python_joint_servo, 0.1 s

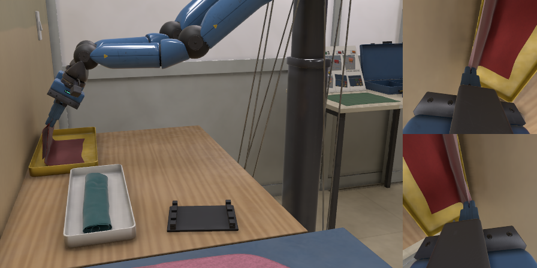R joints -13 45 43 -8 -56 -75, 785 -84 133, 54 1 -84, 84 1 54, 2. L joints -10 43 47 -7 -58 -78, 783 110 133, 54 0 -84, -84 0 -54, 2. Torso joints 736. Base. Camera 644 1371 434, -24 -93 -28, -97 25 -1
right.servo_j([-0.220, 0.782, 0.758, -0.134, -0.984, -1.316])
right.gripper.move(0.002)
left.servo_j([-0.180, 0.751, 0.816, -0.117, -1.010, -1.355])
left.gripper.move(0.002)
torso.move(0.736)
base.move(0.000, 0.000, 0.000)

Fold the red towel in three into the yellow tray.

right.servo_j([-0.221, 0.784, 0.743, -0.142, -0.968, -1.311])
right.gripper.move(0.000)
left.servo_j([-0.181, 0.752, 0.804, -0.123, -0.993, -1.350])
left.gripper.move(0.000)
